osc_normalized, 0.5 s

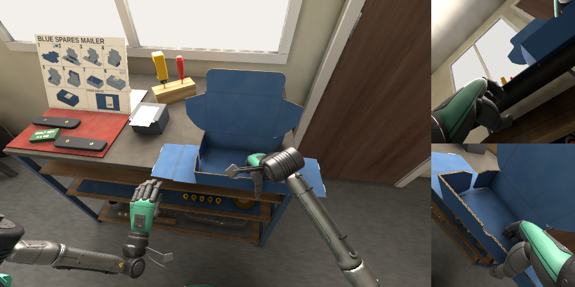R 459 -54 781, -8 -3 -100, 96 25 -9, 79, tips 16 2 124, 21 93 125, 4 98 124, -12 89 122, -27 91 109. L 423 255 714, 94 -1 -34, -34 0 -94, 42, tips 15 -19 124, 21 -75 125, 4 -75 125, -12 -76 122, -28 -78 109. Base. Head 8 41. Camera 131 12 1305, 67 10 -74, 14 -99 -2

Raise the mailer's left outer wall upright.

[0.000, 0.000, 0.000, 0.000, 0.000, 0.000, -0.58, 0.000, 0.000, 0.000, 0.000, 0.000, 0.000, 0.000, 0.000, 0.000, 0.000, 0.000, 0.000, 0.000, 0.000, 0.000, 0.090, 0.027, 0.360, -0.100, 0.318, -0.101, 0.12, 0.000, 0.000, 0.000, 0.000, 0.000, 0.000, 0.000, 0.000, 0.000, 0.000, 0.000, 0.000, 0.000, 0.000, 0.000, 0.000, 0.000, 0.000, 0.000, 0.000]
